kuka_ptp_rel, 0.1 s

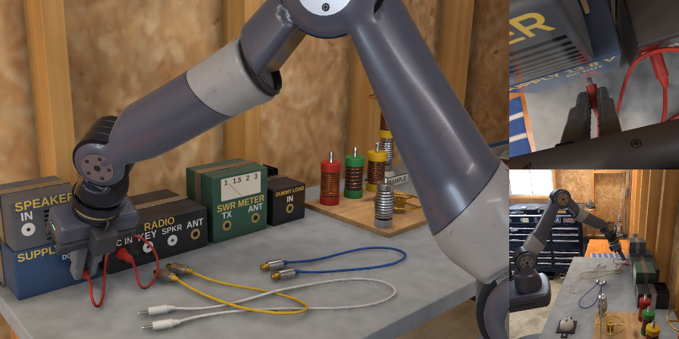R joints -10 40 79 -23 37 46, 648 50 900, 46 -16 -87, -35 -94 -1, 11. Torso joints 433. Camera 42 581 1256, 49 -83 -26, -86 -51 0

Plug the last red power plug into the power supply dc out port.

PTP_REL {A1 0.29, A2 0.44, A3 -0.77, A4 0.33, A5 0.22, A6 -0.59}
GRIP(0.0)
